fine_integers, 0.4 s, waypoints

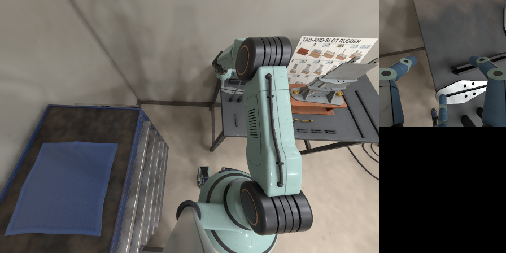R 675 1 806, 38 -31 -87, -65 -76 -1, 116, tips 0 -65 147, 56 33 146, -58 34 146. Base. Camera 28 213 1501, 37 2 -93, 5 -100 0
67514,145,80561,27072,-9988,7178,11555,0,-6516,14664,5624,3254,14629,-5804,3385,14591,0,0,0

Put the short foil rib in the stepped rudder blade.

68734,1425,80580,27048,-10105,7316,11596,0,-6527,14663,5647,3275,14626,-6061,2821,14694,0,-15,0
